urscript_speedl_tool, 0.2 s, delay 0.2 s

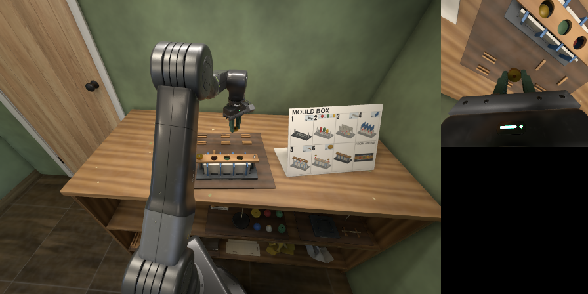R 67 487 674, 0 100 1, -77 1 -64, 28. Base. Head -34 42. Camera 1489, 0 67 74, 100 0 0

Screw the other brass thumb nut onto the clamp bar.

speedl(in_tool([0.210, 0.075, -0.002, -0.03, 0.01, -0.48]), a=5)
rq_move(253)
set_base([0.000, 0.000, 0.00])
set_head([0.00, 0.00])
